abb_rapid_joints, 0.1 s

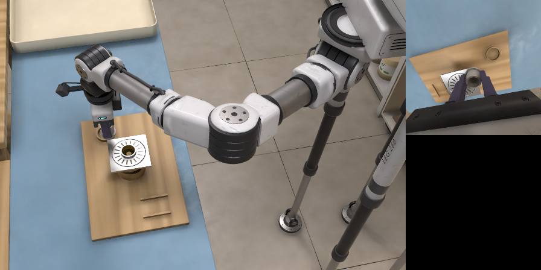R joints -40 100 98 94 -99 -81 -53, 779 -62 139, 1 0 -100, 0 -100 0, 31. Torso joints 672. Base. Camera 705 743 1156, -12 -59 -80, -98 18 2
MoveAbsJ [-40.1,99.9,97.7,94.4,-99.0,-81.4,-53.1], vmax, fine, tool0;
g_MoveTo 31.3;
Set_torso [671.5];
Set_base [0.0,0.0,0.0];

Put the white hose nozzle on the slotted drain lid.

MoveAbsJ [-47.2,100.8,96.6,101.8,-99.2,-81.4,-53.4], vmax, fine, tool0;
g_MoveTo 0.2;
